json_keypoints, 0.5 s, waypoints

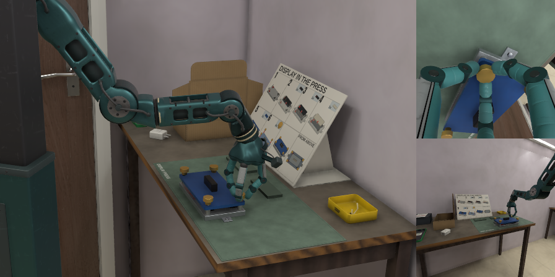R 265 -451 58, -7 12 -99, -53 84 14, 20, tips 0 -18 151, 16 9 151, -16 9 151. Base. Camera -1162 -755 731, 91 25 -34, 27 -96 2
{"arm": {"points": [273.5, -464.9, 177.1, 275.6, -467.7, 55.5, 254.6, -434.4, 60.9], "thumb": [0.0, -18.4, 151.3], "index": [15.5, 9.0, 151.3], "middle": [-15.8, 9.1, 151.4]}, "base": [0.0, 0.0, 0.000]}

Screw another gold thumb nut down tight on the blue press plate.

{"arm": {"points": [277.5, -462.3, 177.2, 280.2, -464.3, 55.5, 250.0, -436.4, 61.5], "thumb": [0.0, -20.0, 151.7], "index": [17.1, 9.3, 151.7], "middle": [-17.3, 9.4, 151.6]}}
